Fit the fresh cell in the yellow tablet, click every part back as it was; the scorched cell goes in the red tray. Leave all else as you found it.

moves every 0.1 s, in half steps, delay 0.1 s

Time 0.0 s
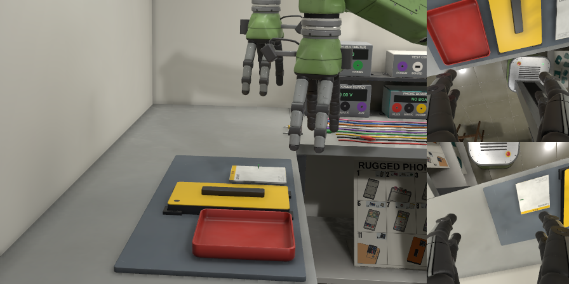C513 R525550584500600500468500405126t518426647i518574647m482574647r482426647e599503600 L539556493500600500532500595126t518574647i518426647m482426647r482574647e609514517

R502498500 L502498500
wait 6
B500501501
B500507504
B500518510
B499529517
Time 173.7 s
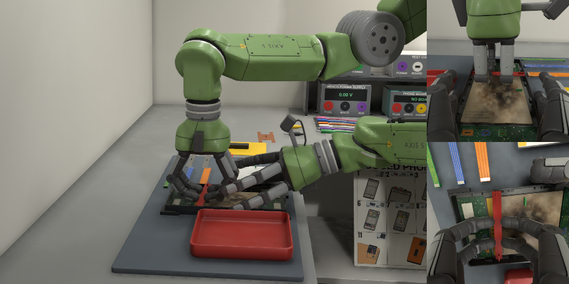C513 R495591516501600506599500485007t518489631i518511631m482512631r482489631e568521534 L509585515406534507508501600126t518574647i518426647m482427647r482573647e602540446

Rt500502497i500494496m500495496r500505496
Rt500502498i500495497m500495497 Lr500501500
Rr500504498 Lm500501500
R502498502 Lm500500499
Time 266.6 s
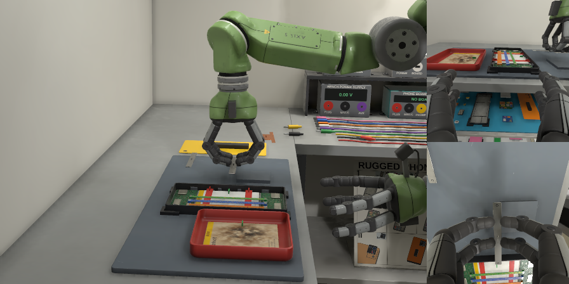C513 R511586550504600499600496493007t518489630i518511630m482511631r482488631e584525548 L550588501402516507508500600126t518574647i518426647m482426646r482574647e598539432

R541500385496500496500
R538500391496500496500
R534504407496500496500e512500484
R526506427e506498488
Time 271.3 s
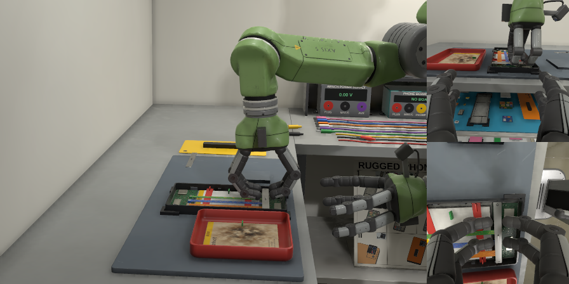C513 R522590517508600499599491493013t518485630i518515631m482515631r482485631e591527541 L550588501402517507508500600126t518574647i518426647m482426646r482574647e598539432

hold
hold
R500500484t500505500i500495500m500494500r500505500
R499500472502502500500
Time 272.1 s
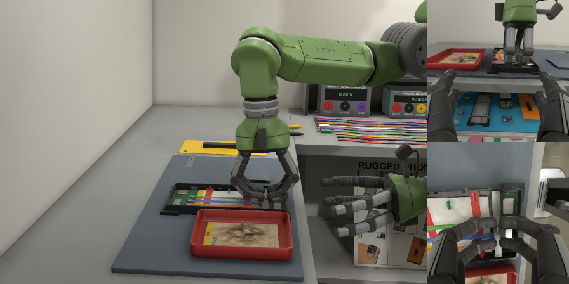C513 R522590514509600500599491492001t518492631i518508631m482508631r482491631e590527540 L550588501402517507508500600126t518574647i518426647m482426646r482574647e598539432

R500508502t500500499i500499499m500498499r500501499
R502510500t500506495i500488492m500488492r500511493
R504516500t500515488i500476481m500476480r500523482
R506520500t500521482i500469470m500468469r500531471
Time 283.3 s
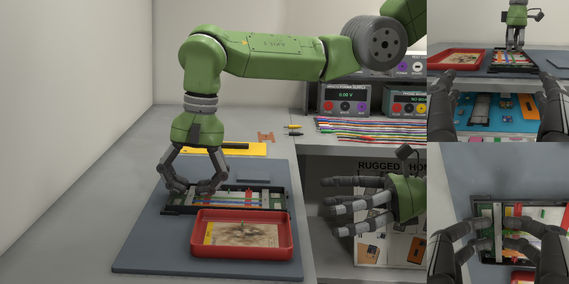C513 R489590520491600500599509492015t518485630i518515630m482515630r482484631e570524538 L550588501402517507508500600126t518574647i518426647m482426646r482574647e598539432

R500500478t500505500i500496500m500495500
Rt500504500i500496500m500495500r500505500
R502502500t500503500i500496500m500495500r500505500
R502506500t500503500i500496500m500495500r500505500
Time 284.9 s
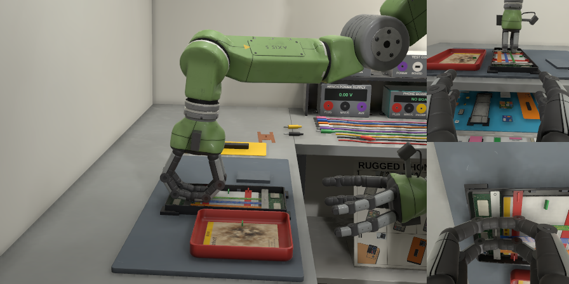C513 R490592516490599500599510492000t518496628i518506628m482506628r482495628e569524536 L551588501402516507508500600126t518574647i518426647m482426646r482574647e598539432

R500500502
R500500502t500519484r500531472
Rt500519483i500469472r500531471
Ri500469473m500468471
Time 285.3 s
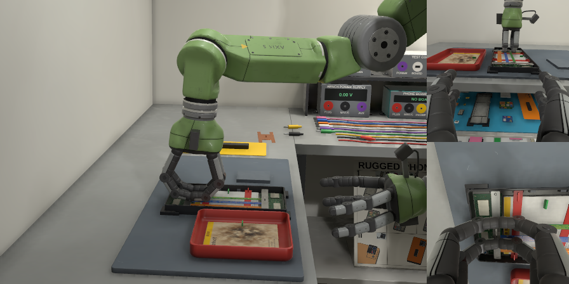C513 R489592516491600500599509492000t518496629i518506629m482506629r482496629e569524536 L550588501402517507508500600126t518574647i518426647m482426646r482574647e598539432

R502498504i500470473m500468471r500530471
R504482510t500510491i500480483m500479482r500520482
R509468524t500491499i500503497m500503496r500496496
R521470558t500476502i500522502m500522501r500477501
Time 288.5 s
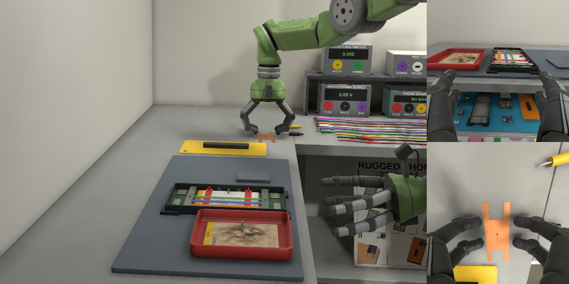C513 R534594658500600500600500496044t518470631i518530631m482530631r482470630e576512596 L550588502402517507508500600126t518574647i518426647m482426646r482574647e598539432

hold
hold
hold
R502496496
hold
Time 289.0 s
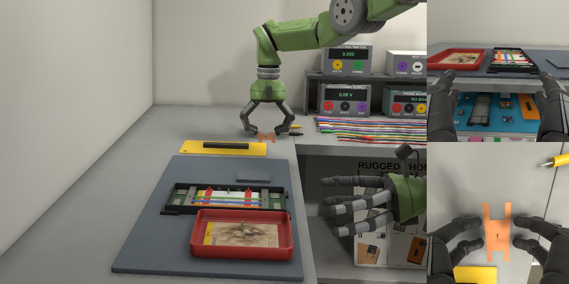C513 R534594658500600500600500497044t518470631i518530631m482530631r482470630e576512596 L550588502402517507508500600126t518574647i518426647m482426646r482574647e598539432

hold
R500496498
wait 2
R500504498
R500510498
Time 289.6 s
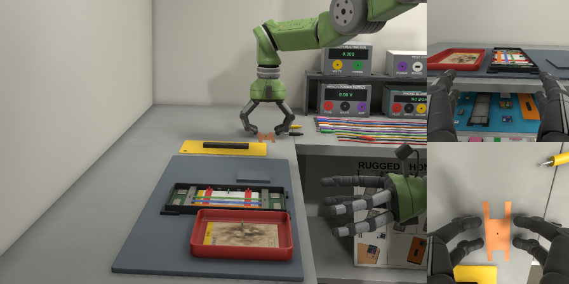C513 R534594657500600500600500497044t518470631i518530631m482530631r482470630e576512595 L550588502402517507508500600126t518574647i518426647m482426646r482574647e598539432

R500512498
R502512498
hold
Ri500499501m500499501
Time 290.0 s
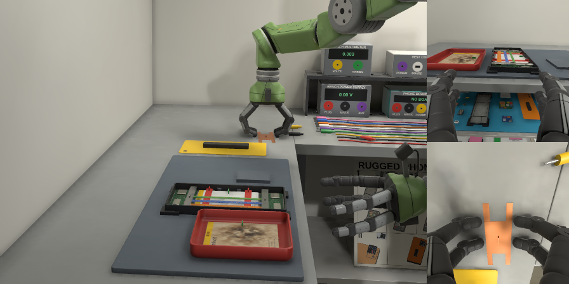C513 R534596658500600500600500497044t518470631i518530630m482530630r482470630e576512596 L550588502402516507508500600126t518574647i518426647m482426646r482574647e598539432

hold
hold
R502508498t500505500i500495501m500495501r500505501
hold
hold
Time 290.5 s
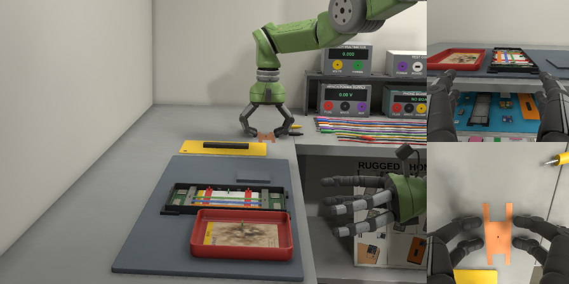C513 R534596658500600500600500497041t518472631i518529630m482529630r482471630e575511596 L550588501402516507508500600126t518574647i518426647m482426646r482574647e598539432

Rt500502500i500495500m500495500r500505500
Rt500498500i500500501m500500501r500505500
Ri500499500m500499500r500501500
Rt500501499i500496499m500496499r500504499
Rt500504498i500492497m500492497r500507497
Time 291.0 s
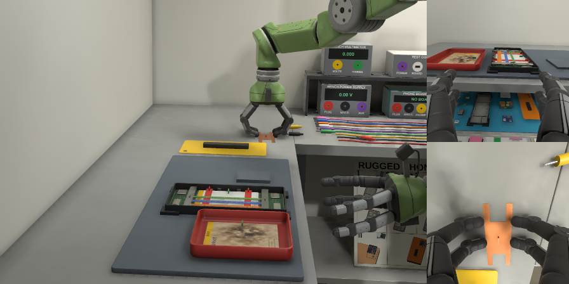C513 R534596658500600500600500497037t518473631i518526630m482526630r482475630e575511597 L550588501402516507508500600126t518574647i518426647m482426646r482574647e598539432

R502500496t500505498i500491497m500491497r500509497
R502492496
R502484496
R502476496
R500462490r500510496
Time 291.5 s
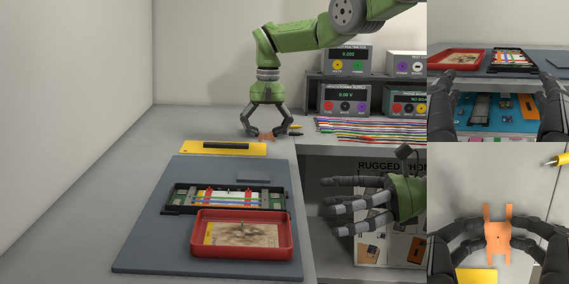C513 R534595658500600500600500497036t518474630i518526630m482525630r482475631e576512596 L550588502402517507508500600126t518574647i518426647m482426646r482574647e598539432

R496450478500502500500
R489460440
R480478402
R477492379
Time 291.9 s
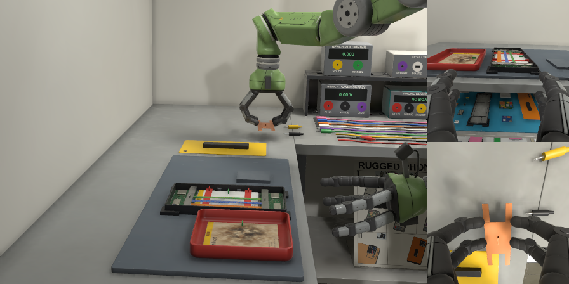C513 R533587652499600500600501496036t518474630i518525630m482525630r482475631e578514590 L550588502402516507508500600126t518574647i518426647m482426646r482574647e598539432

R475496375
R475500373498502500500e522518426 Le500502500
R475502373496502500500
R477502373
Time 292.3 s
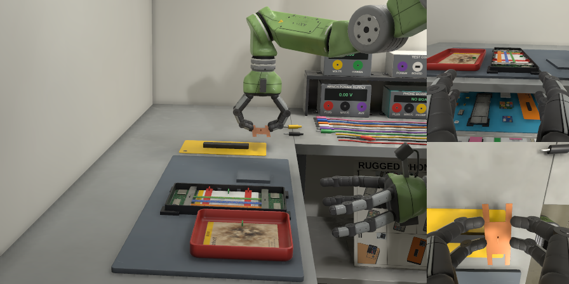C513 R527586627499600501600501496036t518474630i518525630m482525630r482475631e583520573 L550588501402516507508500600126t518574647i518426647m482426646r482574647e598539432

R477500373
R475500375
R475500375498502500500
R475500375496502500500
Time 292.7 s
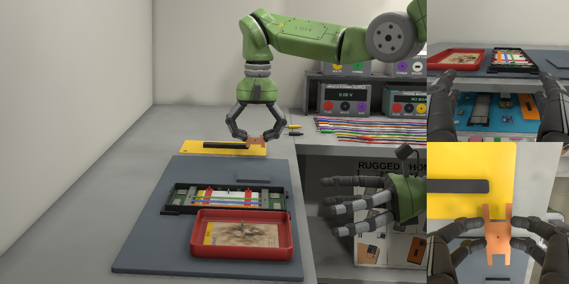C513 R522586601500600500600500495036t518474630i518525630m482525630r482475631e588523560 L550588502402516507507500600126t518574647i518426647m482426646r482574647e598539432

R475500373
R475500375
R475500375498502500500
R475500375
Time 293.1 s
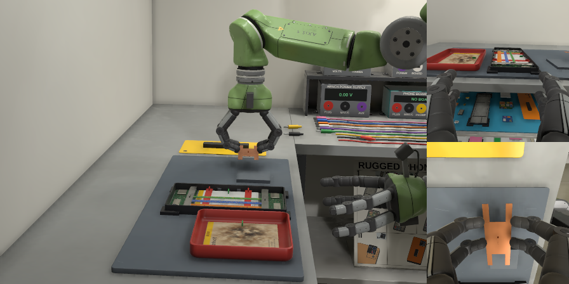C513 R517586575500600499600500495036t518474630i518525630m482525630r482475631e591525553 L550588501402516507508500600126t518574647i518426647m482426646r482574647e598539432

R475500375496502502500
R475500375
R475500375
R477500379
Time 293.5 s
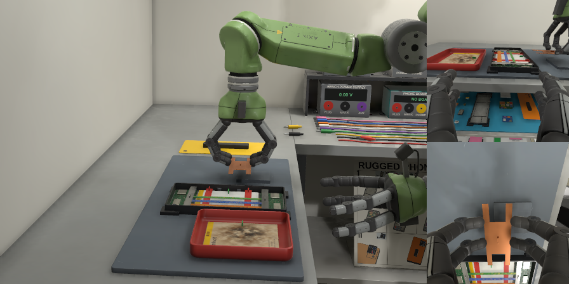C513 R512586549500600498600500493036t518474630i518525630m482525630r482475631e589526548 L550588501402517507508500600126t518574647i518426647m482426646r482574647e598539432

R476500387
R480502404
R486506424498502500500
R491510450
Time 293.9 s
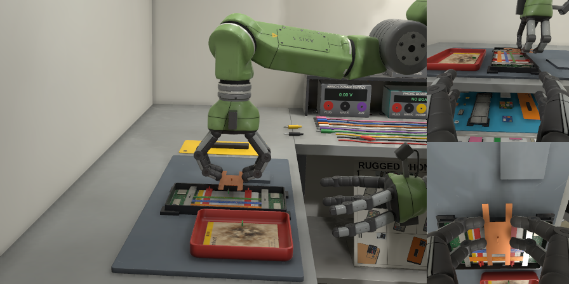C513 R507586526500600498600500493036t518474630i518525630m482525630r482475631e583526542 L550588501402517507508500600126t518574647i518426647m482426646r482574647e598539432

R495512470
R498508488
R500502498498500502500
hold
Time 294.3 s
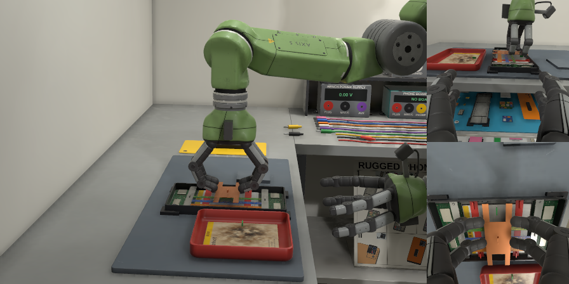C513 R506588518500600498600500492036t518474630i518525630m482525630r482475631e581526539 L550588501402517507508500600126t518574647i518426647m482426646r482574647e598539432

hold
hold
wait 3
R502500502
hold
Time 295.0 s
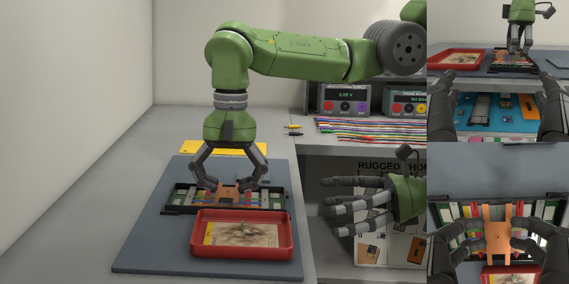C513 R506589519499600497600500492036t518474630i518525630m482525630r482475631e581526540 L550588501402517507508500600126t518574647i518426647m482426646r482574647e598539432

hold
hold
R502500500
R502504502
R502506502500500502500
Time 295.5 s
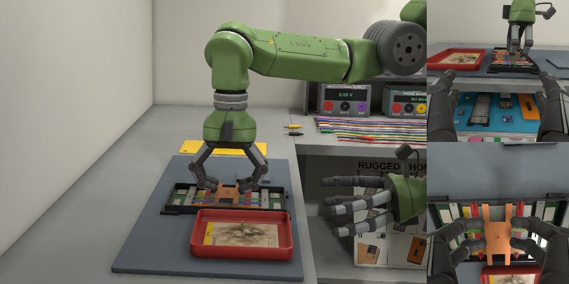C513 R506589519499600497600500492036t518474630i518525630m482525630r482475631e581526540 L550588501402517507508500600126t518574647i518426647m482426646r482574647e598539432

R502506500
R502504500
hold
R502500502
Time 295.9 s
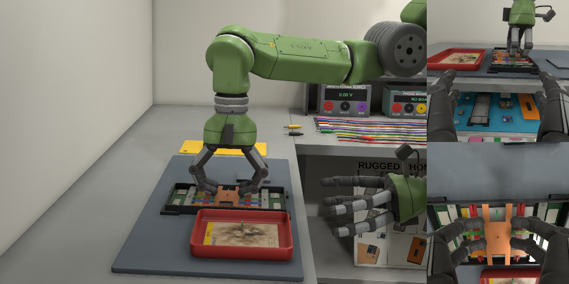C513 R506590519499600497600501492036t518474630i518525630m482525630r482475631e582526540 L550588501402517507508500600126t518574647i518426647m482426646r482574647e598539432

R502498504
R502500502
hold
R502502502502500500500
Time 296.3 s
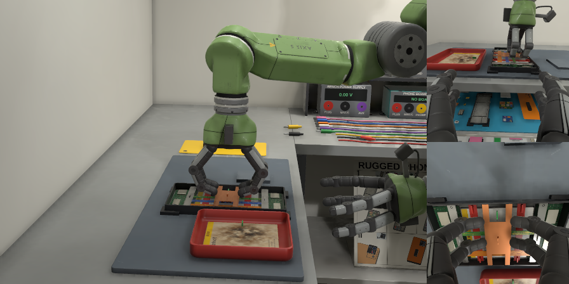C513 R506591519499600497600501492036t518474630i518525630m482525630r482475631e582527540 L550588501402517507508500600126t518574647i518426647m482426646r482574647e598539432

R502502502504500500500
hold
R502500500504500500500
R502502500
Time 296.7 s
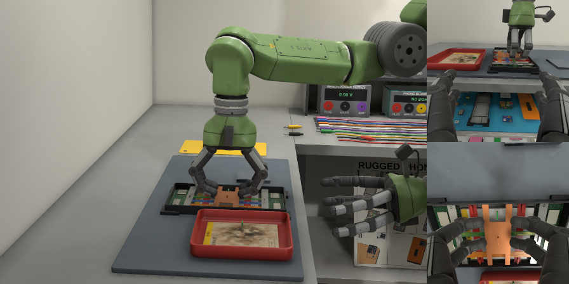C513 R506591519499600499600501492036t518474630i518525630m482525630r482475631e581526540 L550588501402517507508500600126t518574647i518426647m482426646r482574647e598539432

R502502500502500500500
R502502500
R502502500
hold
hold
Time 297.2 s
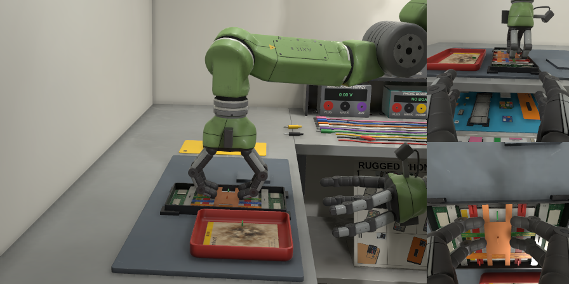C513 R506591519499600500600501492036t518474631i518525630m482525630r482475631e581526539 L550588501402516507508500600126t518574647i518426647m482426646r482574647e598539432

R504506502
R504508502
R504514502
R504520502
R504526502i500494498m500494498r500508497
R506530502t500502499i500495499m500495499r500505498
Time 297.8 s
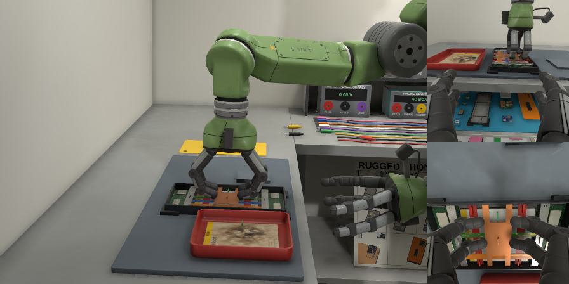C513 R506592519498600500600502492035t518474630i518525629m482525629r482475630e581527539 L550588501402516507508500600126t518574647i518426647m482426646r482574647e598539432

R506532502
R506532502r500505500
R506532504m500495501
R506528504
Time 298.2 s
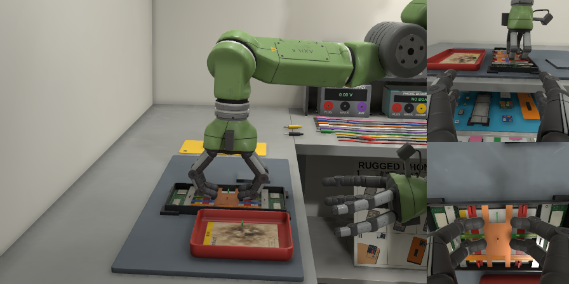C513 R506593519497600500600503492035t518474629i518525628m482525627r482475628e581527539 L550588501402516507508500600126t518574647i518426647m482426646r482574647e598539432

R504514502
R504500502
R502498502
R502498502
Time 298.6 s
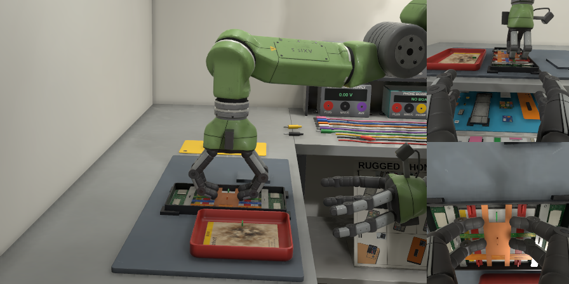C513 R506592519499600500600501492034t518474630i518524629m482524629r482475630e581527539 L550588501402517507508500600126t518574647i518426647m482426646r482574647e598540432

hold
hold
Rt500501499i500498499m500498499r500503499
R502498502t500501500i500501500m500501500r500501500
Rt500499500r500499500
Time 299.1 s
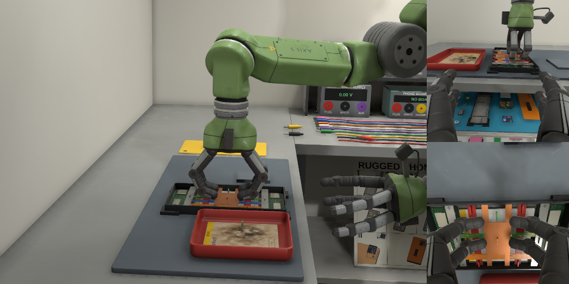C513 R506592519499600500600501492034t518474630i518524630m482524630r482475630e581527539 L550588501402517507508500600126t518574647i518426647m482426646r482574647e598539432

Rt500498500i500502500m500502500r500498500
R502496502t500497500i500503500m500503500r500497500
R502492502t500497500i500504500m500504500r500496500
R500488502t500498500r500496500
